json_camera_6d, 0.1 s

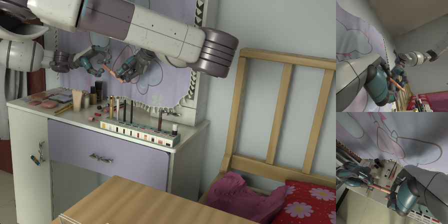R -212 -138 1419, -82 57 5, 19 20 96, 0, tips 25 44 133, 28 69 135, 9 56 79. L -258 -188 1439, 76 59 -27, -56 81 21, 14, tips 24 -34 133, 26 -82 135, 9 -54 93. Base. Camera 551, 8 -94 -33
{"right": {"position": [-0.212, -0.138, 1.419], "rotation": [-0.539, -0.797, 0.273, 0.194, 0.198, 0.961], "gripper": 0.000, "thumb": [0.025, 0.044, 0.133], "index": [0.028, 0.069, 0.135], "middle": [0.009, 0.056, 0.079]}, "left": {"position": [-0.258, -0.188, 1.439], "rotation": [-0.340, 0.006, -0.940, -0.555, 0.806, 0.206], "gripper": 0.014, "thumb": [0.024, -0.034, 0.133], "index": [0.026, -0.082, 0.135], "middle": [0.009, -0.054, 0.093]}, "base": [0.000, 0.000, 0.000]}

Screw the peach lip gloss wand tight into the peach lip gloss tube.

{"right": {"position": [-0.212, -0.138, 1.419], "rotation": [-0.539, -0.797, 0.273, 0.194, 0.198, 0.961], "gripper": 0.000, "thumb": [0.026, 0.052, 0.130], "index": [0.029, 0.061, 0.130], "middle": [0.009, 0.055, 0.079]}, "left": {"position": [-0.258, -0.188, 1.439], "rotation": [-0.335, 0.007, -0.942, -0.548, 0.812, 0.201], "gripper": 0.011, "thumb": [0.024, -0.037, 0.133], "index": [0.027, -0.079, 0.135], "middle": [0.009, -0.055, 0.093]}, "base": [0.000, 0.000, 0.000]}
